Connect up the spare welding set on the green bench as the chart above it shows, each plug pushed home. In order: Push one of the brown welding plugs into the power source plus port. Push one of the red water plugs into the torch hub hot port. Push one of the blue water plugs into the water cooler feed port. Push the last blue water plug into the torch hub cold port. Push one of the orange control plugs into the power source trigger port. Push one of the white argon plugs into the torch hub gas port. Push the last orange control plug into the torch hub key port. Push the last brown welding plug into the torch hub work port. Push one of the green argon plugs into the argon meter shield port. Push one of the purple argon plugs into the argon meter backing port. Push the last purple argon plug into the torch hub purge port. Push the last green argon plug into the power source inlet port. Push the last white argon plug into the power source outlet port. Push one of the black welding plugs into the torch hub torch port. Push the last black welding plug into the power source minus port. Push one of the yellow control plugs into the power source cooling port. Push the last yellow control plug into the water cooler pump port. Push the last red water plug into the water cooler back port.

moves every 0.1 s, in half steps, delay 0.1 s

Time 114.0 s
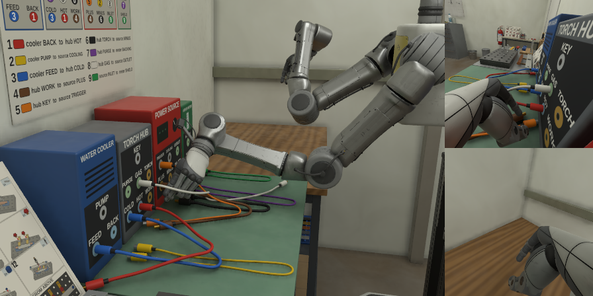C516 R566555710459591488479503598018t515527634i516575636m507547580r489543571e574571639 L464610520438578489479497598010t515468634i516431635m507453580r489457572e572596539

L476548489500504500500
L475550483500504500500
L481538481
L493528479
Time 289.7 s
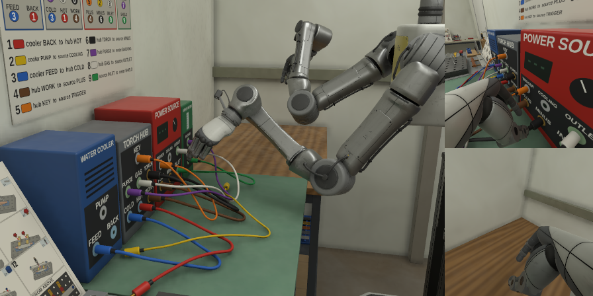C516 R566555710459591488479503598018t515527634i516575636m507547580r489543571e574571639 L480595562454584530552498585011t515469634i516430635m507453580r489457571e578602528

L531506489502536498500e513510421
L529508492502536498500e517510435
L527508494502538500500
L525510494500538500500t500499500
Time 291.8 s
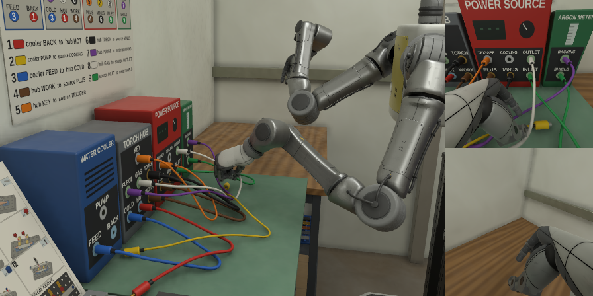C516 R566555710459591488479503598018t515527634i516575636m507547580r489543571e574572639 L504614567499585553600498505009t516467634i516431635m507453580r489457571e593605490

L499532549492512501500t499505501
L494534543492512501500
L495532533494508501500
L499524518496504501500t499506501
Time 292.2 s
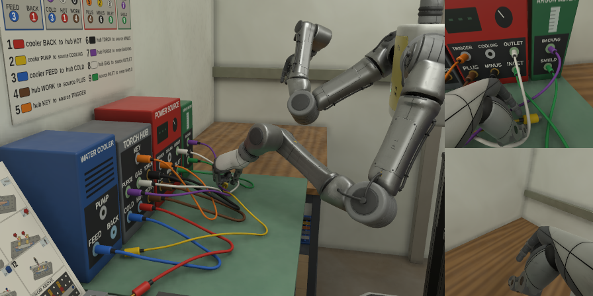C516 R565555710459591488479503598018t515527634i516575636m507547580r489543571e574571639 L503622576504588548600497497008t516466634i517431635m507453580r489457571e589605496

L503518508
Lt499508501
Li500499500
Lt498509502
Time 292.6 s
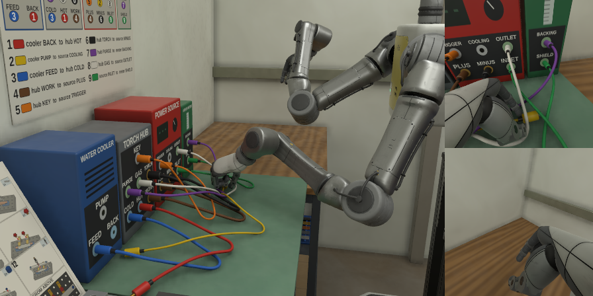C516 R565555710459591488479503598018t515527634i516575636m507547580r489543571e574571639 L503624578504588547600497496007t516465634i517431635m507453580r489457571e589605496

Lt498510502
Lt498510502
Lt498510502
Lt498511501i499499500
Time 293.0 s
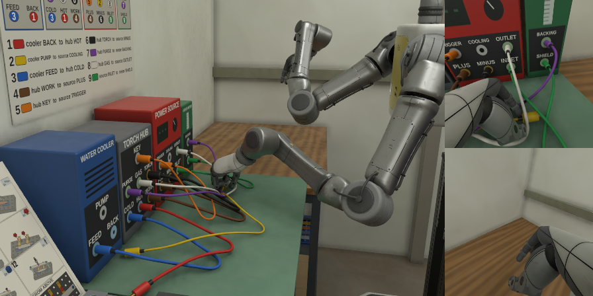C516 R565555710459591488479503598018t515527634i516575636m507547580r489543571e574571639 L503624578504588547600497496008t516466634i517431635m507453580r489457571e589605496

Lt498512501i499498500
L504502499t497515501i499495501
L502502498500502500500t498514501i500497501
L494504499502508500500t497516501i499495501
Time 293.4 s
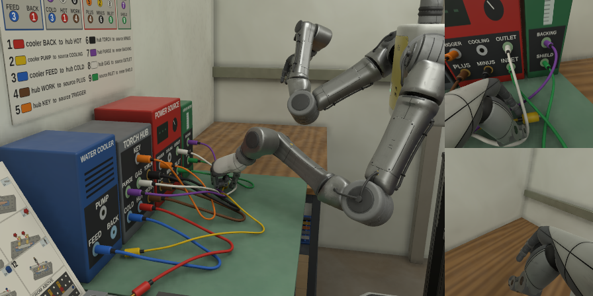C516 R565555710459591488479503598018t515527634i516575636m507547580r489543571e574571639 L502624577505588547600497496012t515469634i516428636m507453580r489457571e589605496

L491506505502512502500i500496500
L496506513502514502500t498513500
L503504520502512500500t498510500i500499499
L507504523502506500500t499508500i500500499
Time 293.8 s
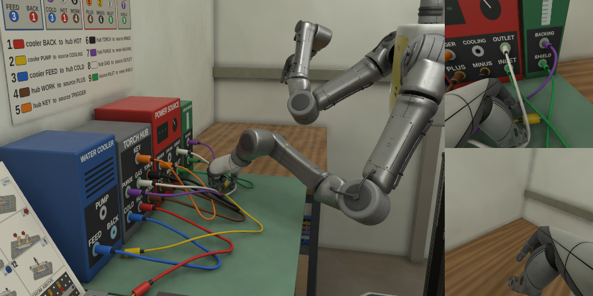C516 R565555710459591488479503598018t515527634i516575636m507547580r489543571e574571639 L500624579508588548599497488020t514475634i516425636m507453580r489457571e586603495

L509504523t499507501i500501500
L509502517t499506501
Lt499506501i500501500
Lt499506501
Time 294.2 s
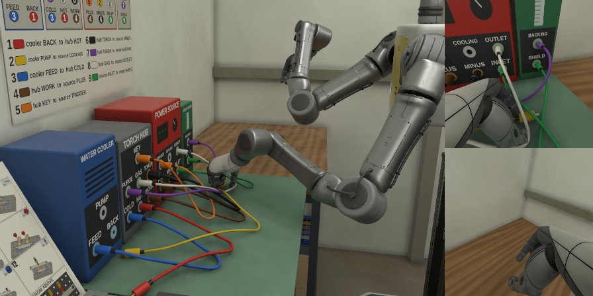C516 R565555710459591488479503598018t515527634i516575636m507547580r489543571e574571639 L501624582510587548599497486018t515474634i516426636m507453580r489457571e585603496

Lt499506501i500501500
Lt499505501i500501500
L504502501
L497502494
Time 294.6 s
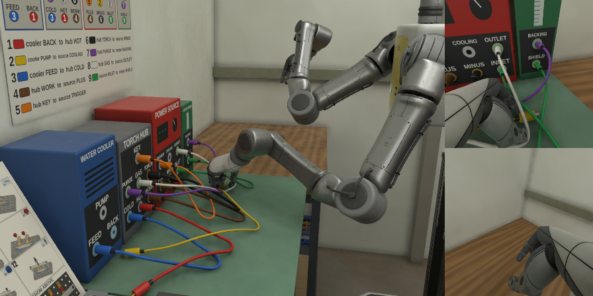C516 R565555710459591488479503598018t515527634i516575636m507547580r489543571e574571639 L501624582510587548599497486016t515473635i516427635m507453580r489457571e585603496

L488502490
Lt499505500
Lt500503500
Lt500501500
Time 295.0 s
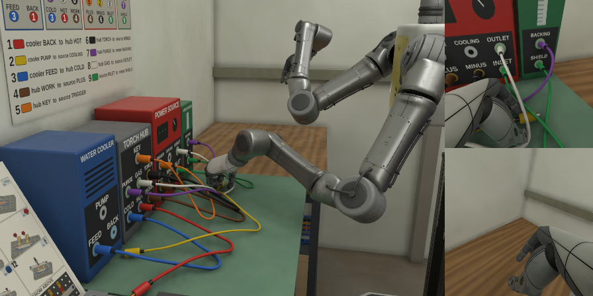C516 R566555710459591488479503598018t515527634i516575636m507547580r489543571e574571639 L499625580510587548599497486019t514475635i516427635m507453580r489457571e584602496

L502500500t501494500i500503500
Lt501493500i500504500
Lt501494500i500504500
Lt501495500i500504500
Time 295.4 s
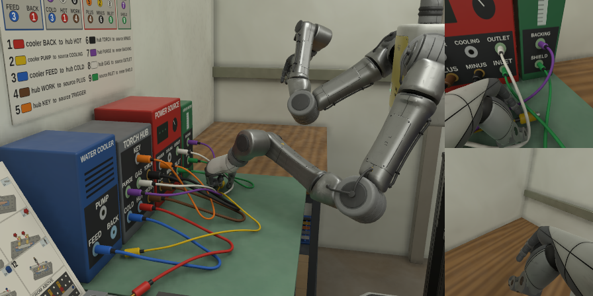C516 R566555710459591488479503598018t515527634i516575636m507547580r489543571e574571639 L499625580509587548599497486011t515469635i516430635m507453580r489457571e585602496

Lt501495500i501504500
Lt501495500i501505500
Lt500499500i500501500
Lt501493498i501506498r500500499
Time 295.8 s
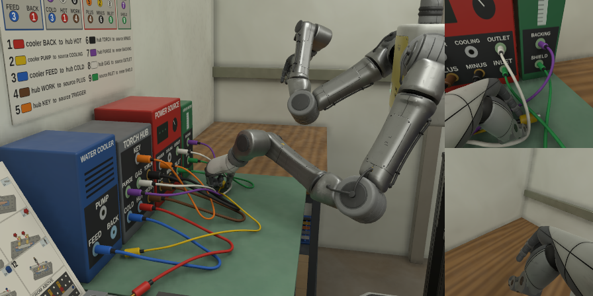C516 R566555710459591488479503598018t515527634i516575636m507547580r489543571e574571639 L499625580509587548599497486006t516465635i517434636m507453580r489457571e585602496

Lt501488496i501511496m500500497r500500497
Lt502484495i502514495r500500497
Lt501489497i501510497m500500496r500500497
Lt501493499i501506499m500500497r500500497
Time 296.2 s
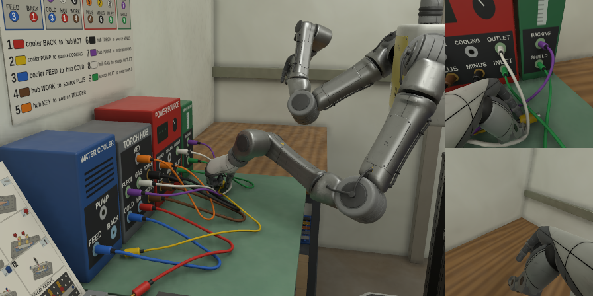C516 R565555710459591488479503598018t515527634i516575636m507547580r489543571e574571639 L499625580509587548599497486004t516464634i517435635m507452577r489457568e585603496

Lm500500497r500500497
Lt501493498m500500497r500500497
Lt501491497i501509497m500500497r500499497
L501500492t501489497i501511497m500500497
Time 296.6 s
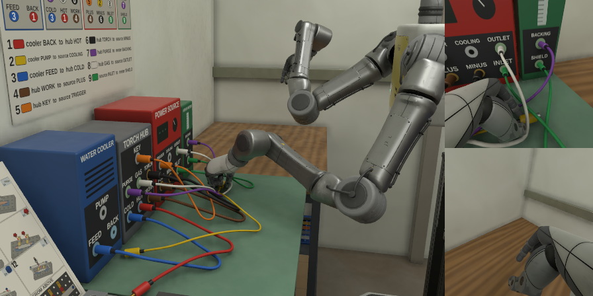C516 R566555710459591488479503598018t515527634i516575636m507547580r489543571e574571639 L499625580509587548599497486004t516464635i517434636m507452573r489456565e585603496

L501498476t501492498i501508498m500500497r500499498
L499496462t501492498i501507498r500499499
L498498456t501492498
L497500454t501492498m500500501
